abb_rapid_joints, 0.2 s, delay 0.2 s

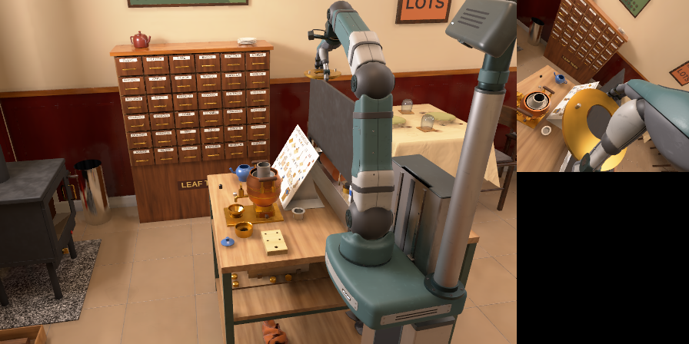R joints 98 7 67 67 1, 6 -528 663, 1 -2 -100, -15 -99 2, 96, tips 16 -21 118, 21 114 120, 4 114 120. Torso joints 703. Base. Camera 533 829 974, -19 -88 -43, -98 22 -1
MoveAbsJ [97.6,7.3,67.3,67.3,1.5], vmax, fine, tool0;
g_MoveTo 96.0;
Set_thumb [15.6,-20.6,118.2];
Set_index [21.1,113.9,119.5];
Set_middle [4.2,114.1,120.0];
Set_torso [702.8];
Set_base [0.0,0.0,0.0];

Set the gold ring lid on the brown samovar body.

MoveAbsJ [97.6,7.3,67.2,67.4,1.5], vmax, fine, tool0;
Set_thumb [15.4,-4.1,122.7];
Set_index [20.2,97.1,124.5];
Set_middle [4.2,111.8,120.4];
Set_base [129.1,-0.3,-0.5];
